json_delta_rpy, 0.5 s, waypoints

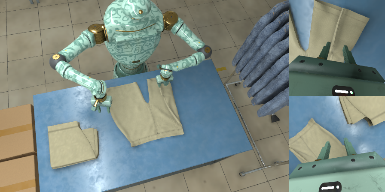R 540 -306 239, 26 -1 -97, -33 -94 -8, 44. L 380 138 67, 0 0 -100, -1 100 0, 41. Base. Camera 1048 -275 1497, -39 16 -91, 27 96 6

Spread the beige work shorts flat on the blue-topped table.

{"right": {"position": {"x": 0.3, "y": 0.7, "z": 0.3}, "rotation": {"roll": -0.2, "pitch": -0.3, "yaw": -0.2}}, "left": {"position": {"x": 0.1, "y": -1.0, "z": -41.8}, "rotation": {"roll": 0.1, "pitch": -0.6, "yaw": 0.0}, "grip": 0.30}, "base": {"forward": 0.1, "left": 0.0, "turn_left": 0.0}}
